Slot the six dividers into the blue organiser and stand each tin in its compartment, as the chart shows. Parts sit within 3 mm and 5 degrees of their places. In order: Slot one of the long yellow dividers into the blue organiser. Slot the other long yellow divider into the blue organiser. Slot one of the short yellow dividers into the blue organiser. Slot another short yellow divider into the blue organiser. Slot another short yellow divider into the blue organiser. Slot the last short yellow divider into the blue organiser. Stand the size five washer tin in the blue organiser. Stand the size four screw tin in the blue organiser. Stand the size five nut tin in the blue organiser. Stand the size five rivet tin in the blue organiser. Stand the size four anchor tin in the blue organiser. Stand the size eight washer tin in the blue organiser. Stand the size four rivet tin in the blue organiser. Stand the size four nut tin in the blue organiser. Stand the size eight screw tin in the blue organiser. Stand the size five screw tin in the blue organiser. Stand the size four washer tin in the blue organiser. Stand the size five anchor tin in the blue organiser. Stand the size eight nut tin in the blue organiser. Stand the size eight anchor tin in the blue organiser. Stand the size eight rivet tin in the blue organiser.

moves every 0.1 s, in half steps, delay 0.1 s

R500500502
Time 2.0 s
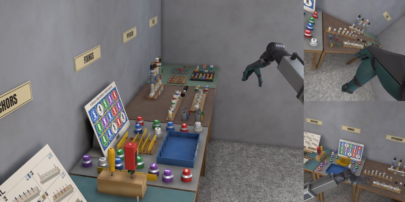C521 R636635672501600500444500583093t515490622i521603619m504605623r487605619l472601598e661595629

R500496502
R498486500e500486500
R498474500e500474500
R500462502e500462500
R500454502e500454502
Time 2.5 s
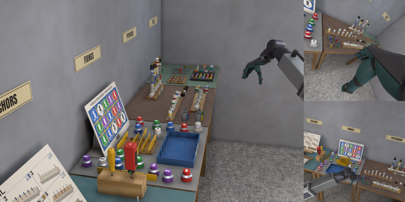C521 R636631672500600500444500583093t515490622i521603619m504605623r487605619l472601598e661592629

R500448502e500448500
R498454500e500454500
R500460500e500460500
R500458502e500458500
R500464502e500462500
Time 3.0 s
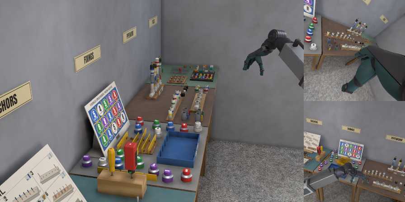C521 R636618672501600500444500583093t515490622i521603619m504605623r487605619l472601598e661579629

R498462502e500460500
R498456502e498456500
R500458502e500458500
R500468500e500466500
R500464500e500462500
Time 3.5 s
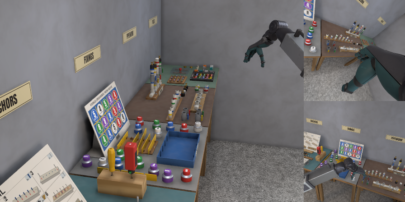C521 R636607672501600500444500583093t515490622i521603619m504605623r487605619l472601598e661568630

R500458502e500458500
R500464502e498464500
R500476502e500474500
hold
hold
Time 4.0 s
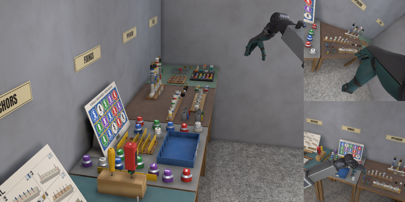C521 R636598672501600500444500583093t515490622i521603619m504605623r487605619l472601598e661559629

R498500500
hold
hold
hold
B502502507
R500500502 B507507520
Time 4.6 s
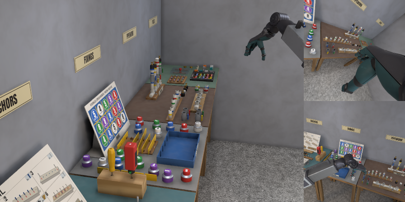C521 R636599672501600500444500583093t515490622i521603619m504605623r487605619l472601598e661558629

B512512534
B516517547
B520521559
B523524567
B524526571
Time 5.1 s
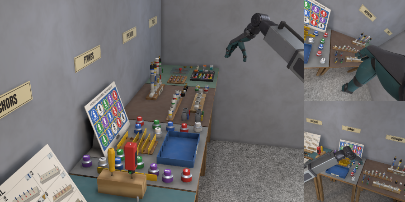C521 R603599662500600500433500574093t515490622i521603619m504605623r487605619l472601598e633559624

B523526571
B522525569
B521522564
B519519555
B514515542
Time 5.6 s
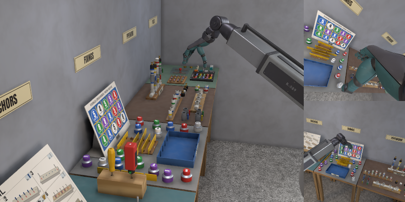C521 R545599632501600500416501554093t515490622i521603619m504605623r487605619l472601598e585558603

B509510528
B505505514
hold
hold
hold
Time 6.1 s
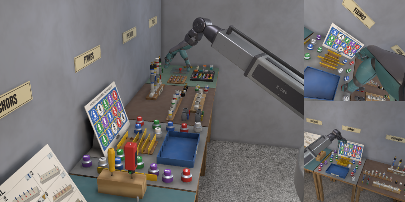C521 R527599618501600500411501546093t515490622i521603619m504605623r487605619l472601598e569558593

hold
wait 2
Ri501500500r500496501
Rm501500500r500473503l501488505
Ri502500500m502500500r501446490l504462505
Rr503439468l508441489
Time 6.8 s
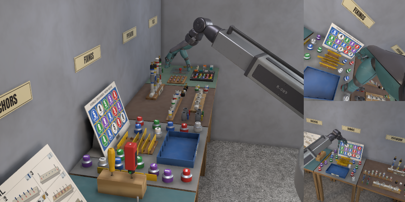C521 R527599619501600500411500546093t515490622i522603619m504605623r487596622l472599600e570558593

Rr504457458l508448470
Rr502482473
Rl503491484
Rr500499497
R498504500t500503500i500498501m500497500r501499495l502499495
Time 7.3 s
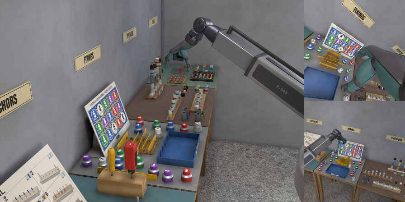C521 R528599619501600500411500546093t515490622i523603619m506605623r491533583l480533576e570558593

R495516497500496500500t500506500i500495502m500494500
R490536492500492500500t500509500i500492502m500491500r500499497
R487564488500490500500t500510500i500490503m500490500
R485590487500488500500t500511500i500491502m500489500
R485608487500488500500t500511500i500493501m500489500
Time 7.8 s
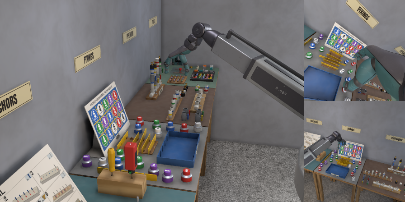C521 R526606617501600500409500542081t515499622i523595622m506596623r491532579l482532571e569565592

R487616488500488500500t500510500i500492501m501489500
R488618490500490502500t500508500i500491500m501489500
R490618490500490502500t500506500i500490500m500489500
R490618490500492500500t500505500i500490500m500489500
R490618490500492500500t500506500i500490500m500489500
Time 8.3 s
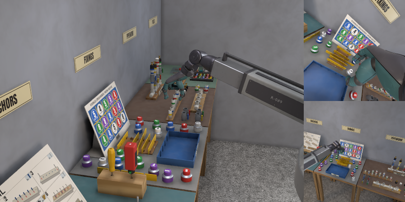C521 R523638613500600500405500532050t515514622i523581623m507578623r491531579l482532571e568592591

R492616490500492500500t500506500i500489500m500490500
R492606491500492500500t500507500i500489500m500494500
R492588493500494500500t500507500i500495500m500494500
R495566495t500508500i500495500
R497542497500498500500t500510500m500498500
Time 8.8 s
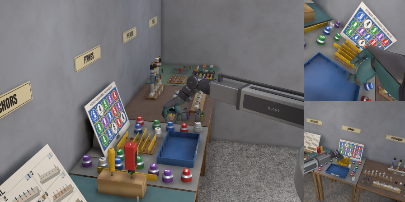C521 R520667610500600500403500525026t515523622i523565623m506564623r491531579l482532571e566616590

R500524500t500505500
Rm500499500
Rt500502500m500500499
R498500500
R498500500
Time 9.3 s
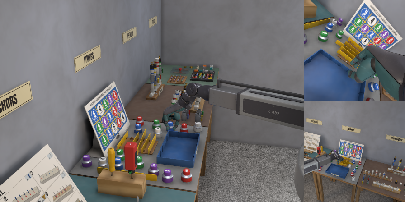C521 R520673610500600500403500524016t515531622i523562623m506561623r491531579l482532571e566622590

Rm500500501
Rm500500501
hold
R498500502
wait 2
R487502505
R470508513
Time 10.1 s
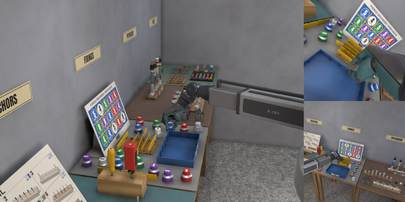C521 R520673610500600500403500524014t516533622i523562623m506562623r491531579l482532571e566622590

R445516522500498500500
R427520530500496500500
R415524533500494500500
R411526534500494502500
R412530536500494502500
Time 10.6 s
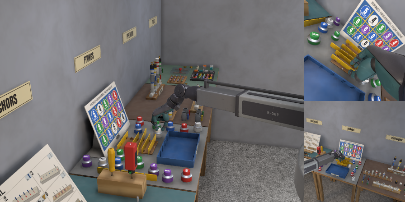C521 R505678616501600500402501522014t516533622i523562623m506562623r491531579l482532571e551625597

R415532535
R428536528500496500500
R447540520
R472536510
R489526504500500502500
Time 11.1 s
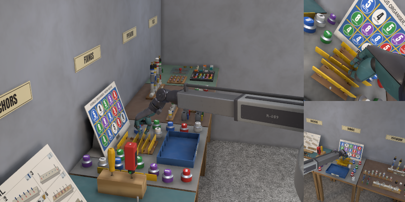C521 R484687623501600500402501517014t516533622i523562623m506562623r491531579l482532571e531633607

R498512502
hold
hold
R500500500
hold
hold
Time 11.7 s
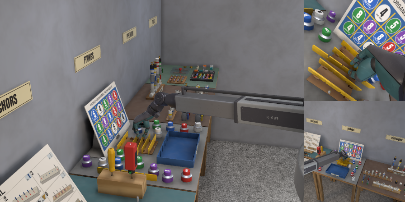C521 R483691623500600500402500517014t516533622i523562623m506562623r491531579l482532571e530637607

R498510500
R496522501
R498528500
R500530500
R500522500
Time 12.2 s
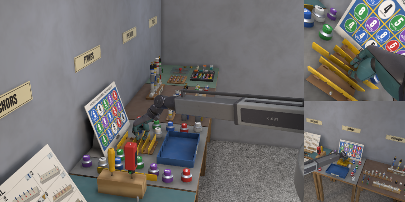C521 R482695623500600500402500517014t516533622i523562623m506562623r491531579l482532571e530640607

R500512500t499503500i500498500m500497500
R502504500t500504499m500498499r500500499
R504500499t500508497i500496499m500496498r500499497l501500498
Rt500503500m500497500r500500499l501500500
Rt500502501i500497500m500497501l500500501
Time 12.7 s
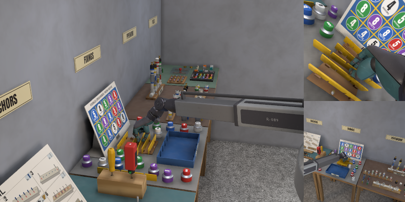C521 R483698623500600500402500517005t515538621i523559622m506558622r491531577l482532570e530643607

Rt500496501i500501500m500497501
Rt500497500i500501500m500495500
Ri500498500m500495500
R500500502i500499500m500499500
Ri500501500
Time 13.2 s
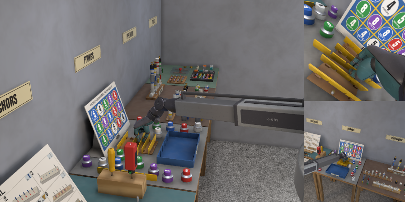C521 R483698623500600500402500517005t515535622i523557622m507554624r491532578l481532571e530643607

Ri500499500
Ri500496499
hold
Ri500496499
Rt500504499i500499500m499497499l501500500
Rt501509497i499498499m499494497r500499497l501500498
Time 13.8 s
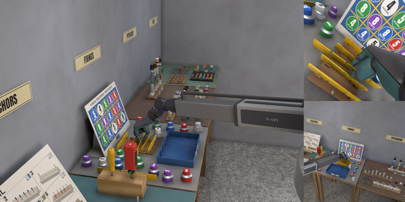C521 R483698623500600500402500517004t515535622i524554621m507555623r491532578l481532571e530643607

Rt501513495i499496498m499492496r500499496l502499496
R500496500i499495498r500499496
R500482500r500499496l502500496
R502464500r500499496l502500496
R504444499i499496499r500499496l501500496
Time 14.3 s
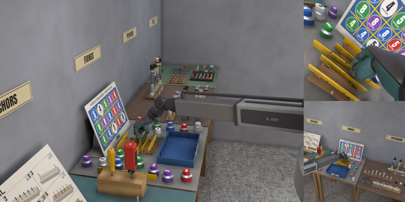C521 R483697623500600500402500517000t515539621i523554620m506553623r491530574l483531566e530642607

R512436497t501506498i499498500m500495498r500499496l501499496
R539450490t501506498m500496499r500499496l501500496
R569466479500504500500t500495503i501502501m501502502r500502507l499502509
R582482474t500499502i501499500m500501501
R552494483t500501502
